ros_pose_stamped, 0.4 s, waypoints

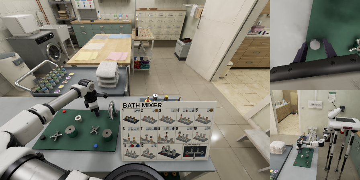R 685 255 888, 0 0 -100, -90 -44 0, 46. Base. Camera 254 0 1461, 75 0 -66, 0 -100 0
pose: {position: {x: 0.6852, y: 0.2549, z: 0.8876}, orientation: {x: 0.847, y: -0.531, z: 0.000, w: 0.002}}
gripper: {position: 0.0459}
base: {forward: 0.0000, left: 0.0000, turn_left: 0.000}

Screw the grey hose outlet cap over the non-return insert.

pose: {position: {x: 0.6852, y: 0.2549, z: 0.8849}, orientation: {x: 0.850, y: -0.527, z: 0.000, w: 0.002}}
gripper: {position: 0.0229}
base: {forward: 0.0001, left: 0.0000, turn_left: 0.000}
